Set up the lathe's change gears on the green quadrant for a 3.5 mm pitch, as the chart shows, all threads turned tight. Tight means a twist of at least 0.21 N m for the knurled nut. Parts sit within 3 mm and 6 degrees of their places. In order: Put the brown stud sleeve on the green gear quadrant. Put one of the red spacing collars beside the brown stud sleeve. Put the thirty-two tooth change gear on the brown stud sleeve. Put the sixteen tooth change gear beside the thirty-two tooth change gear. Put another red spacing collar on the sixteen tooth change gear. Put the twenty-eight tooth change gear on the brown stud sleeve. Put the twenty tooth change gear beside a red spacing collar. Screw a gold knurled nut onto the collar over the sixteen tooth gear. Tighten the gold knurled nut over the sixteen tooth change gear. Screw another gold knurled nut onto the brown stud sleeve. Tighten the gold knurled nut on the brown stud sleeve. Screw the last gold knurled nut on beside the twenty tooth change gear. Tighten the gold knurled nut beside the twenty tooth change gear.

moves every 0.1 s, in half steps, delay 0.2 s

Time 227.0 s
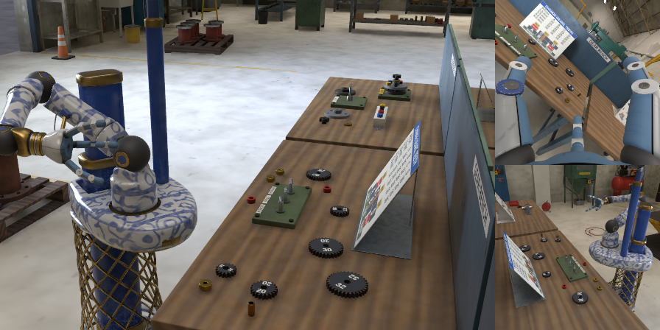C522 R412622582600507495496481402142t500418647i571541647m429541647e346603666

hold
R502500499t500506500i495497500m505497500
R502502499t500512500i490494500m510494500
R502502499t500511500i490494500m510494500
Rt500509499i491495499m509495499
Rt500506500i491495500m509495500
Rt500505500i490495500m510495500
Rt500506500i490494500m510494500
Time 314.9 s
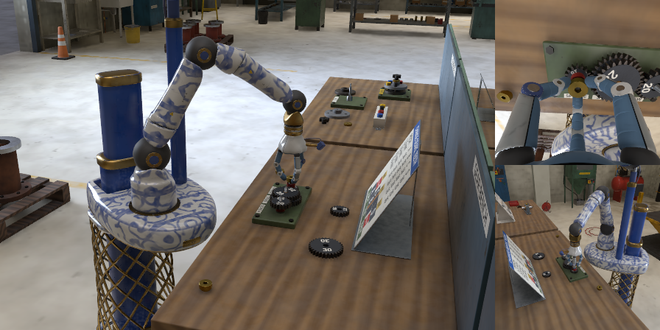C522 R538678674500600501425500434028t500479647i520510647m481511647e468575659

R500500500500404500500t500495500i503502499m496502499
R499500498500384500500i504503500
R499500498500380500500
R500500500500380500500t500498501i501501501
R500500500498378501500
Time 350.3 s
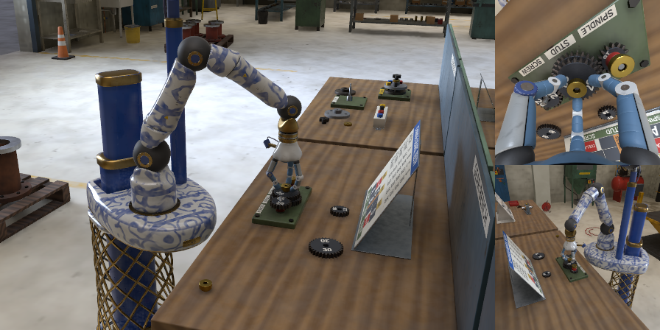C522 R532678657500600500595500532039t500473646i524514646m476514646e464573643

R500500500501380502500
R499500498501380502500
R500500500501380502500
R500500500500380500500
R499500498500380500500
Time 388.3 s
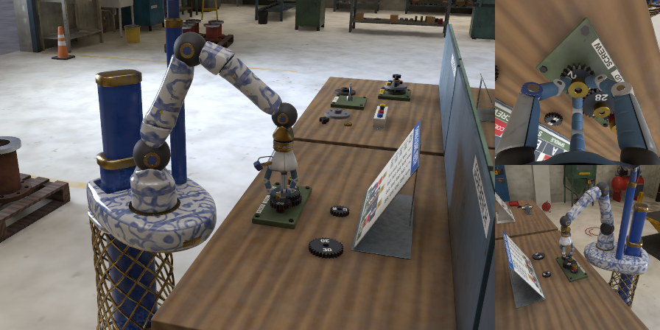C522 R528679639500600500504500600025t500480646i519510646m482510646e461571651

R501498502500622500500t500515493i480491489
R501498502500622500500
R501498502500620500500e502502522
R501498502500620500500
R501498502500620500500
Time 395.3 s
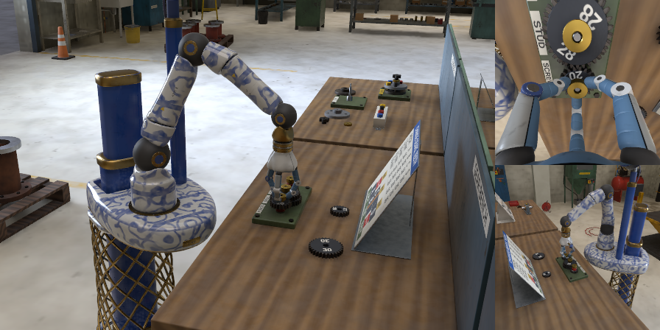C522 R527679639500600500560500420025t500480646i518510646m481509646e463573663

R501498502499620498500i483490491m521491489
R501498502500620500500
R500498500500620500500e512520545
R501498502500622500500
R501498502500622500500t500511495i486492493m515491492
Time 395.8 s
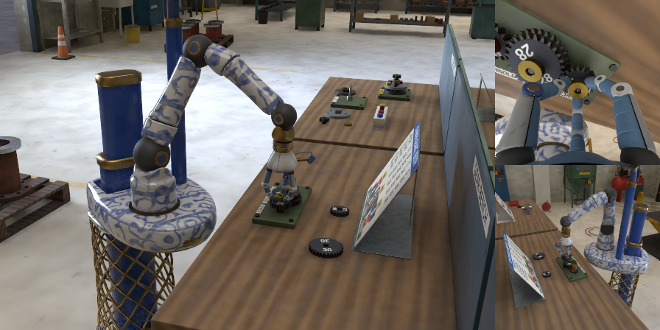C522 R528679639500600500454500411025t500481646i518511646m481511646e465576671

R500498500500620500500t500503499i495497498m505496498
R501498502500612500500t500499500i499500500m499499500e518534550
R501498502500570500500t500498500i500501500m498500500
R501498502500516500500t500498500i500501500m498500500
R497500499501456502500t500497500i500501499m498501500
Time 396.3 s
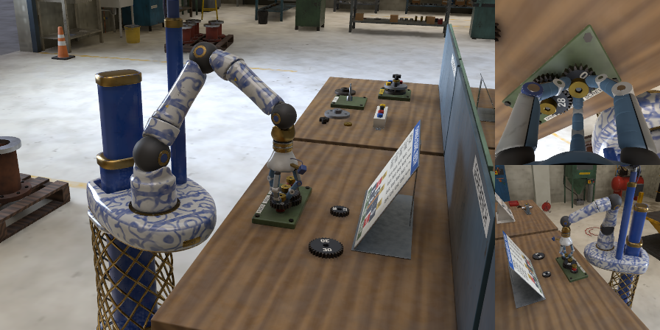C522 R528679639500600500400500496028t500479646i521511647m481512646e468583684

R497502499501412502500t500495500i502502499m496502500
R499500498500392500500t500495500
R500498500499388498500i503502499
R500498500499388498500i501501500
R499500498500390500500t500499500e491482463
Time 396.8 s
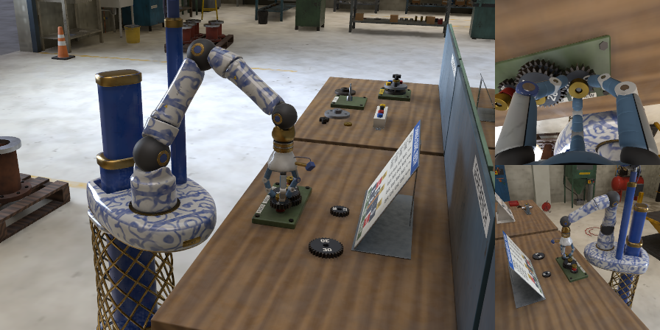C522 R528679639500600500420500440037t500474646i523514646m477513646e467580679

R501500497500390500500
R500500500500390500500
R500498500500388500500
R499498498500388500500
R499500498500390500500e496494474
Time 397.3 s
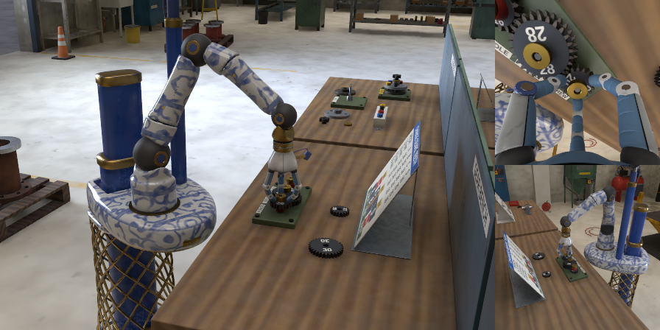C522 R528679639500600500510500401039t500472646i524514646m476514646e464575668

R500500500500390500500
R500500500501390502500
R499500498501390502500
R500500500500390500500
R500498500500390500500e496498486
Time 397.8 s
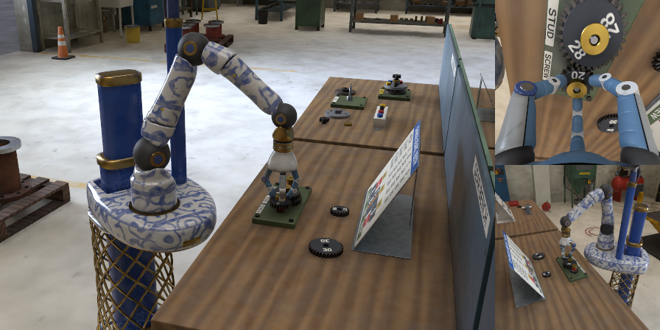C522 R528679639500600500591500458039t500472646i524514646m476514646e462572660

R500498500500388500500
R500500500500388500500
R499500498500390500500
R499500498500390500500t500502500i499499500m502499500
R500500500500388500500t500504500i494496500m504498500
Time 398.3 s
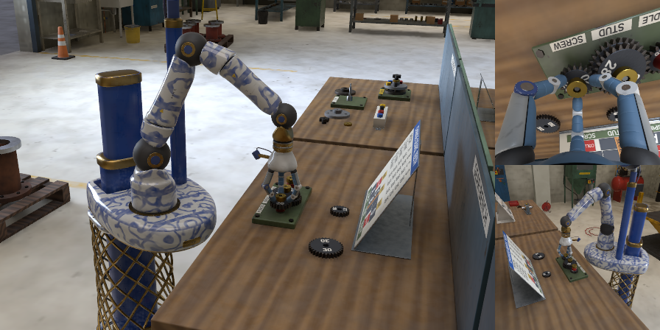C522 R528679639500600500582500557039t500472646i524514646m476514646e461572656

R500500500501396502500i497498500
R500498500501434502500t500504500i496498500m504498500e502500499
R500498500500476500500t500504500i496498500m504498500
Rt500504500i501500500m504498500
Rt500502499i497497498m503498498
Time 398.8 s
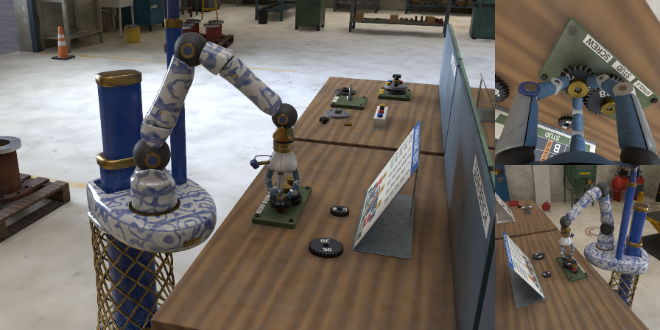C522 R528679639500600500516500599031t500477646i520513647m480512647e461571652

R500500500500510500500t500509496i489493494m511493494
R500500500500550500500t500513494i482489491m516490491
R500500500500594500500t500515493i481489490m518490490
R500500500500616500500t500516493i479489489m519488489
R498498501500620500500t500518491i477488487m521486487
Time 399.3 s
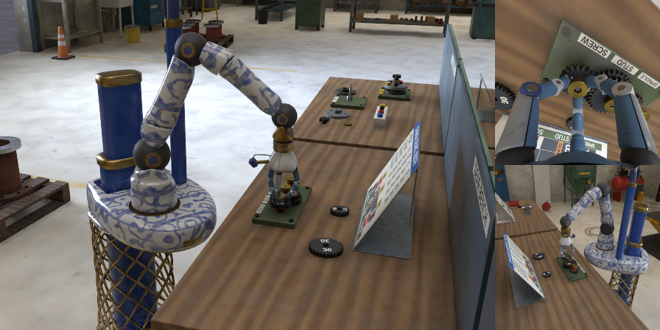C522 R528679639500600500540500592026t500479646i519511646m483511646e461571653

R499498503500620500500t500520489i474487484m523485484e502502522
R499500503500620500500t500522488i473486483m525484483
R499498503500622500500
R499498503500620500500t500521489i474486484
R499498503500618500500e502504525
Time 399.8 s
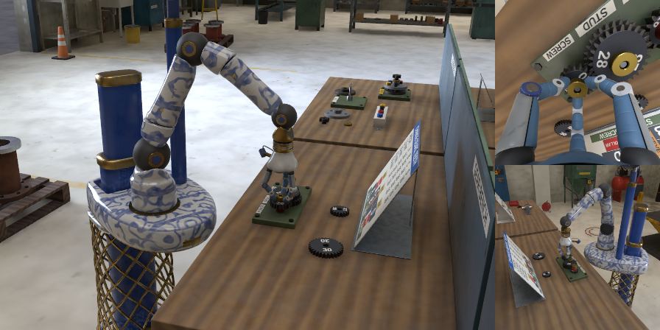C522 R528679639500600500600500505025t500479645i518510645m483510645e462572657

R500498504500620500500
R500498504500620500500
R500498504500620500500
R500498504500622500500e505510535
R502498503500620500500
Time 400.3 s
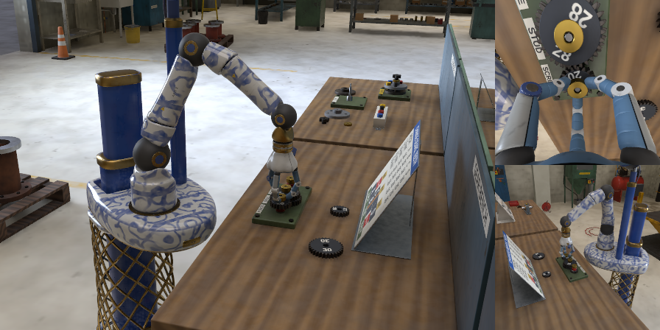C522 R527680639500600500549500413025t500480645i518510645m483511646e463573663

R502498503500620500500i471490483m522478482
R501498502500616500500i469494483m519473483e507516541
R499498503500598500500i470499485m516469483
R498498504500576500500t500517491i470505487m512466484
R497498502500544500500i471507487m509464484
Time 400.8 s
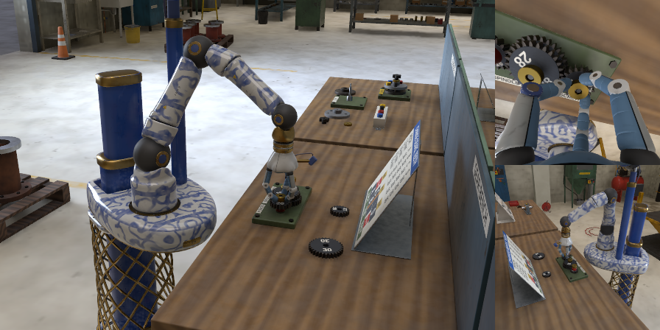C522 R528680639500600500446500416024t500482644i520500644m491521644e465577672

Rt501516492i474512490m507462485
R494496506t501515492i475514491m506463486
Rt501514493i476514491m505464487
Rt501510495i482509494m509475490
Rt500504498i495501498m502490498
Rt500499500i500501500m499500500
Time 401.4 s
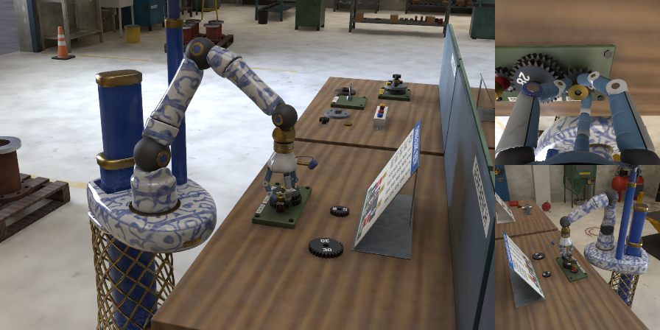C522 R528680639500600500426500433023t500482644i518498644m493522644e466578676

R495496503500498500500i500501500m498500500
Rt500498500i500502500m497500500
Rt500498500i500502499m497500500
Rt500494500i504506500m492501501
Rt500493501i506509501m487496502
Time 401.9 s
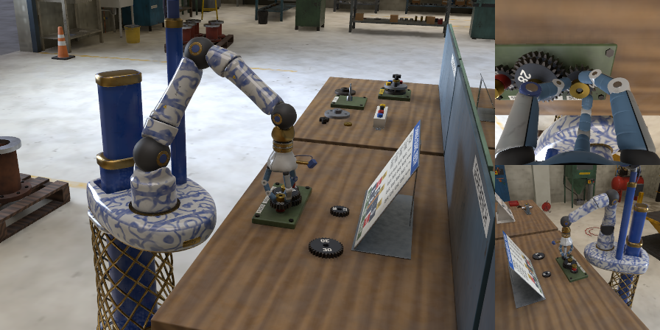C522 R528679640501600500427501432030t500480644i523498644m491525644e466578676

Ri504515502m488493502
Rt500496502i501514502m492494502
Ri499508501m495495501
R498484501t500492501i504505501m492499501
R498458501t500488500i509506500m488503500
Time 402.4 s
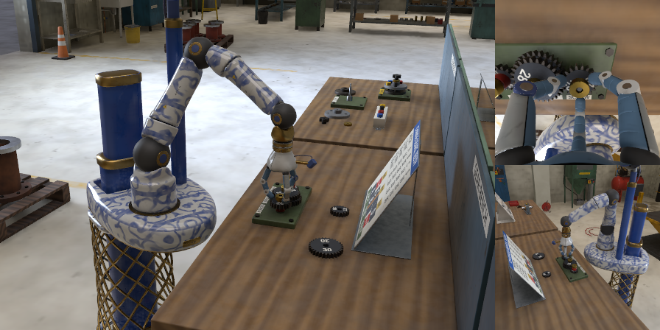C522 R528679640500600500427500432042t500472646i526514646m478518646e465578676

R491432501500500496500t500484500i513508500m485507500
R475418502497500488500t500483500i515509500m484509500
R463422502498500482500t500482500i516509500m483509500e394454456
R463442502499500484500t500487500i512507500e406468467
R468460501498500485500e426488507
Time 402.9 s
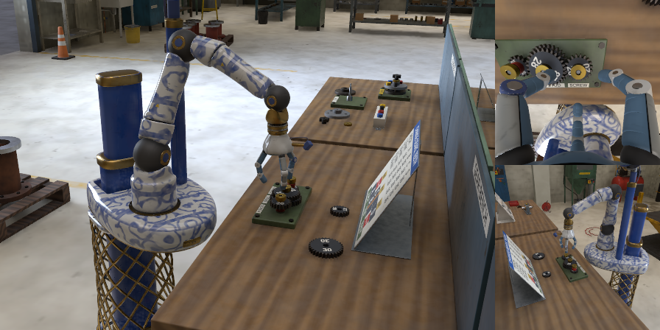C522 R525664640507600499427505432078t500452647i540523647m460524647e454572672

R467464504498500485500
R470460505498500485500e441510549
R473464503499500487500e446510534
R484478501499500491500e466506517
hold
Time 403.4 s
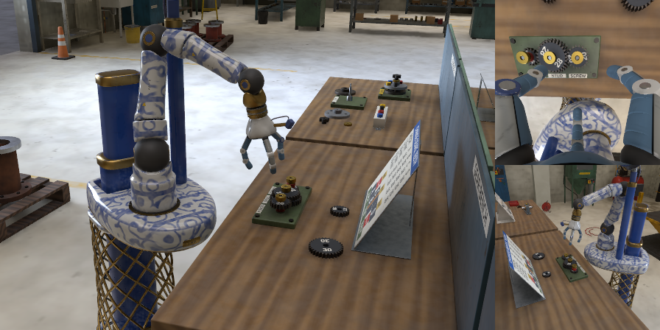C522 R516652641523597498429515432099t500442647i550529647m450529647e433569675

R499500498
R499500498
hold
hold
hold
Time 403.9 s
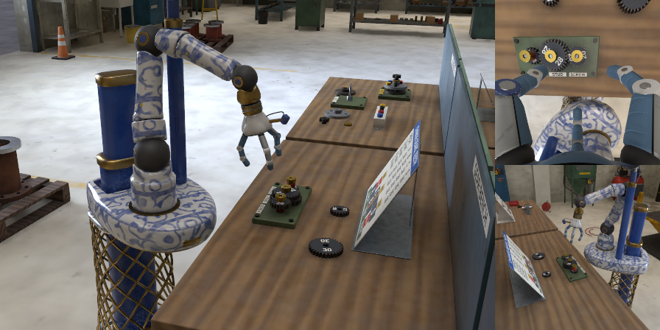C522 R515650641525597497429517432099t500442647i550529647m450529647e428570677

hold
hold
hold
hold
hold
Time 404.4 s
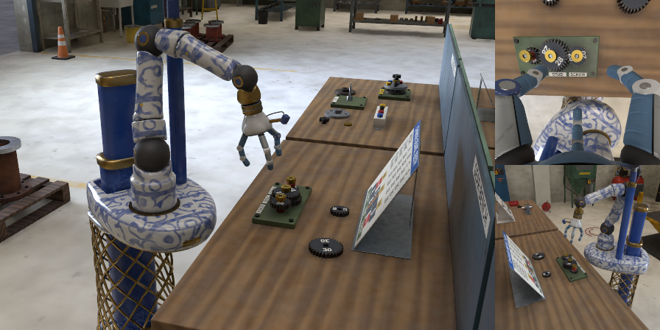C522 R515650641525597497429517432099t500442647i550529647m450529647e429570677

hold
hold
hold
hold
hold
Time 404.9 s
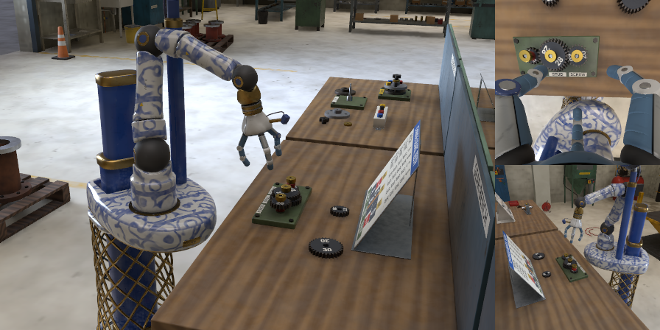C522 R515650641525597497429517432099t500442647i550529647m450529647e429570677

done
